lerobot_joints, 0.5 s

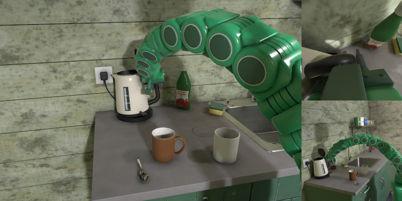R joints 6 15 -8 16 -37 15 64, 903 -102 141, 53 -52 -67, -61 -79 13, 27. Camera 0 446 466, 81 -46 -35, -50 -87 -2
{"j1.pos": 5.7, "j2.pos": 15.1, "j3.pos": -8.2, "j4.pos": 15.7, "j5.pos": -36.9, "j6.pos": 15.1, "j7.pos": 64.1, "grip.pos": 29}

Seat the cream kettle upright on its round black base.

{"j1.pos": 6.1, "j2.pos": 14.9, "j3.pos": -8.4, "j4.pos": 16.0, "j5.pos": -37.2, "j6.pos": 15.0, "j7.pos": 64.3, "grip.pos": 0}
